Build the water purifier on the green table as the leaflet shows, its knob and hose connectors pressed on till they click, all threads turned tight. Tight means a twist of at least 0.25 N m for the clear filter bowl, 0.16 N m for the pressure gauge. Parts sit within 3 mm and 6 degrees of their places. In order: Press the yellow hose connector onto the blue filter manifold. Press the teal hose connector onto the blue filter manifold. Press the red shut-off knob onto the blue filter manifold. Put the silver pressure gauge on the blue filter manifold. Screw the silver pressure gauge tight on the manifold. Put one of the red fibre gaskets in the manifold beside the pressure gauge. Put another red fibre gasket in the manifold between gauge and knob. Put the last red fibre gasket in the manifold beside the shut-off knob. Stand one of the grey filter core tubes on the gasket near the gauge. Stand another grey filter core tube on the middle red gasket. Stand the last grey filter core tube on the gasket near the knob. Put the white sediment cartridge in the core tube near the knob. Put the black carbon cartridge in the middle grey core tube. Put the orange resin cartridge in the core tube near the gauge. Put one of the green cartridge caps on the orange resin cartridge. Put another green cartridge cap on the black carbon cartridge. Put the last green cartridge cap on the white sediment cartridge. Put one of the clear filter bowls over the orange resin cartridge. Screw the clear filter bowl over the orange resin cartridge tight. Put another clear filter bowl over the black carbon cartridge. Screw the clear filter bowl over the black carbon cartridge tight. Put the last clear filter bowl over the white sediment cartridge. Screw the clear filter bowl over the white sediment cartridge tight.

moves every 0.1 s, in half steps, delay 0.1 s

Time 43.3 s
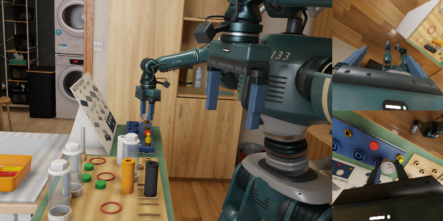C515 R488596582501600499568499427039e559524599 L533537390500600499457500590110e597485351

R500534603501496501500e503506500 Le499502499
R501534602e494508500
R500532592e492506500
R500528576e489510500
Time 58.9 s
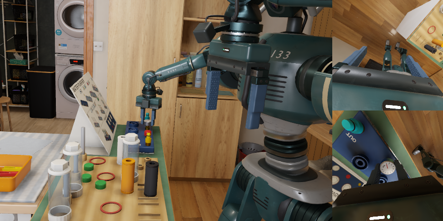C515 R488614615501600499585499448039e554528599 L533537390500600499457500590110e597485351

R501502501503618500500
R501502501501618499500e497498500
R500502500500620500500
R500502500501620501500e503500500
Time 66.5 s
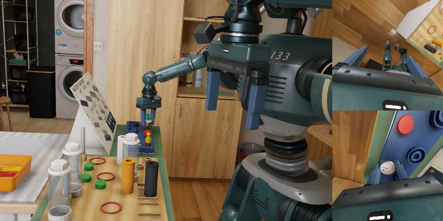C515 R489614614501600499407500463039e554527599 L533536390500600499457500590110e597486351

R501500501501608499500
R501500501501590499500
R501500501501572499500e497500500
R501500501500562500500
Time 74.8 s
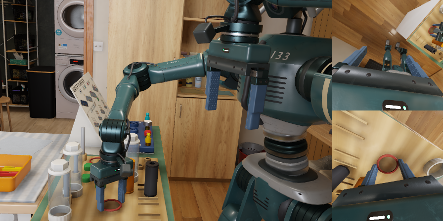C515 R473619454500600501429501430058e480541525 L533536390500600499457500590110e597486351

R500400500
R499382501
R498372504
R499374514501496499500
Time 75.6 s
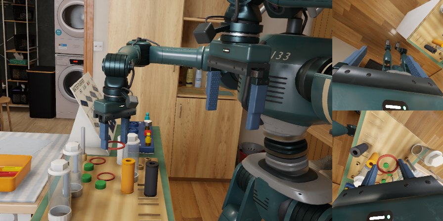C515 R473580472500600500444500417058e482523546 L533536390500600499457500590110e597486351

R498500634501450499500
R498502634500446500500
R498504634500444500500
R499504632500442500500
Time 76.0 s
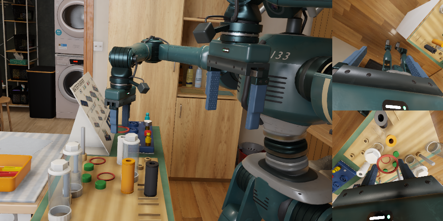C515 R473580497501600500475500403058e497524571 L533536390500600500457500590110e597486351

R499510629503442500500
R499518626503442500500
R499524626500442500500
R497528624500442500500
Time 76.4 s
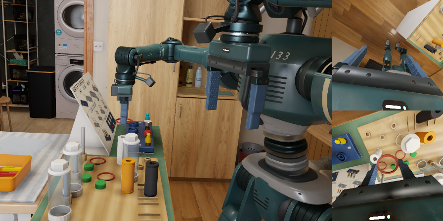C515 R472583524501600500517500401058e516525588 L533536390500600500457500590110e597486351

R499530623500442500500
R499530623500442500500e576500533
R497528624500440500500e570502526 Le501496501
R499528623501440501500e560502518
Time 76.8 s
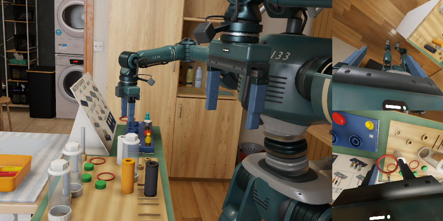C515 R472589550501600500556499417058e533524595 L533537390500600500457500590110e597486351

R497530624501442501500e550496514
R497532627500442500500e541498512
R499530629500442500500e529498506
R499530629500442500500e520500507
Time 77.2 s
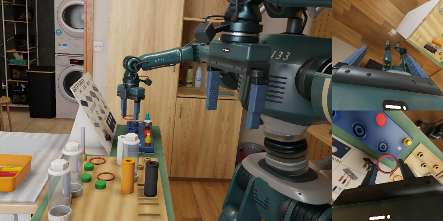C515 R472595577501600499585498448058e542524597 L533536390500600499457500590110e597485351

R499530629501446501500e507500502
R497532630501448501500e492502500
R499532626501452501500e479504498
R498532619500456500500e469510493 Le499502499
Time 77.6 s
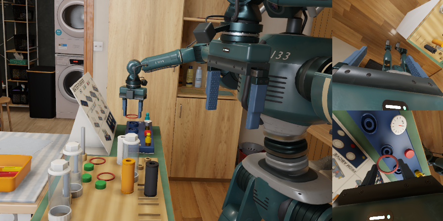C515 R472603608501600499599499487058e541524597 L533537390500600499457500590110e597486351

R497536598500464500500
R495538572501474501500
R498536545503486500500
R499528523503494500500
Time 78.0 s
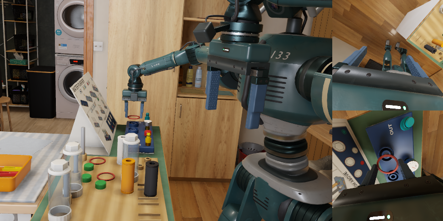C515 R471611625501600499600499506058e533526595 L533536390500600499457500590110e597486351

R500516506
R500506500500498500500
hold
hold
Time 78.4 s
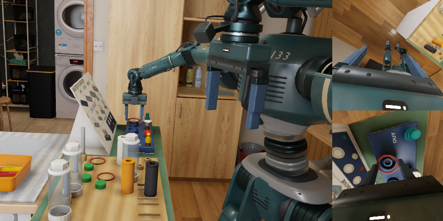C515 R471613626501600500600499508058e531526595 L533536390500600499457500590110e597486351

hold
hold
R500504500492500500500
R501508501485500498500
R501510501482500498500
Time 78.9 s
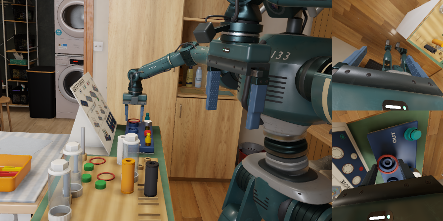C515 R472614626502600494600499508058e528527593 L533536390500600499457500590110e597486351

R499508501486500499500
R496506501493500501500
R497506500497500500500
R500504497
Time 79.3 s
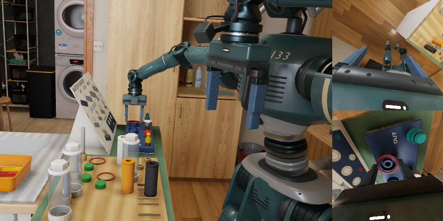C515 R471616626502599487600499508058e522528591 L533536390500600499457500590110e597486351

R503502494
R503504494506500500500
R500504497513500502500
R500504497515500502500
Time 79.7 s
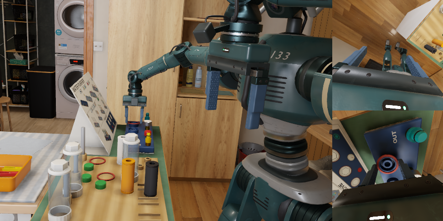C515 R472617625502600492600499508058e526527593 L533536390500600499457500590110e597486351

R500504497514500501500e517490509
R499510499508500500500
R499518499
R500526500
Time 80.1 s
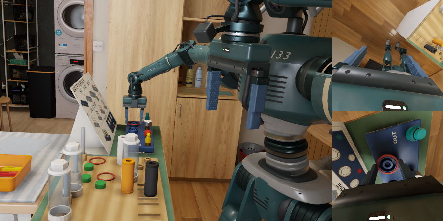C515 R472618625501600499600499508058e527526593 L533536389500600499457500590110e597485351

R500530500
R500526500
R500524500
hold
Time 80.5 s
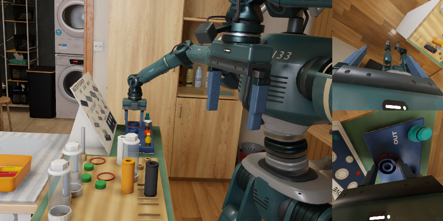C515 R472620625501600499600499507058e524527592 L534537389499600500457500590110e597485351

hold
hold
R500514500
R500504500500500500513
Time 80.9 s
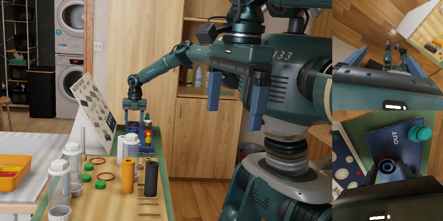C515 R472620625501600499600499508058e525527592 L533537389500600500457500590110e597486351

R500502500
hold
hold
hold
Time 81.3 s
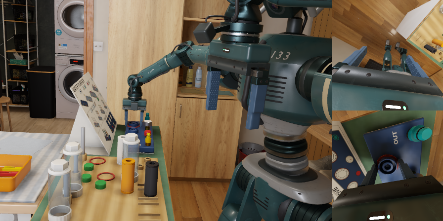C515 R471620625501600499600499508071e526526593 L533536390500600499457500590110e597486351

hold
R503500500
R501486501
R500470497
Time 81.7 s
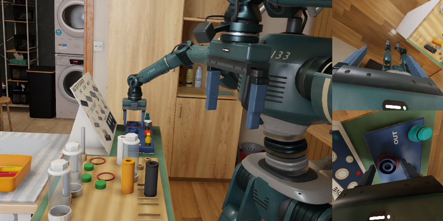C515 R471618625501600499600499508071e527526593 L533536390500600499457500590110e597485351

R496450484500498500500
R492436467500494500500
R484434444500490500500
R479444421500486500500
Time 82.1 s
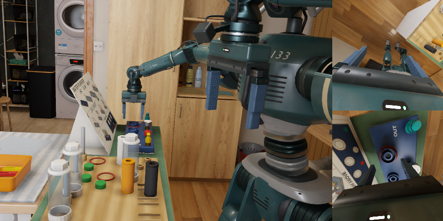C515 R470607619501600499599499512071e535524596 L533536390500600499457500590110e597485351

R476454406500482500500
R476460400500480500500
R475462398499478499500
R476462400499478499500
